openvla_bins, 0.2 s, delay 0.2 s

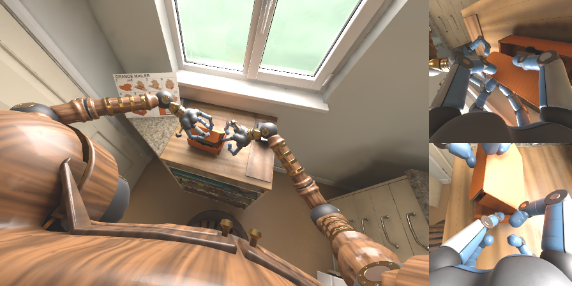R 59 -19 881, -71 14 69, 68 -13 72, 16, tips 0 -1 179, 34 0 132, 0 35 132, -35 0 132. L -41 -63 818, 68 49 54, -70 66 29, 57, tips 0 49 177, 25 0 170, -1 -27 171, -27 -17 169. Base. Camera 816, 0 -54 -84

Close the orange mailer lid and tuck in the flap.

128 128 128 128 128 128 1 128 128 128 128 128 128 128 128 128 128 128 128 128 127 127 120 127 130 55 128 128 128 128 128 128 128 128 128 128 128 128 128 128 128
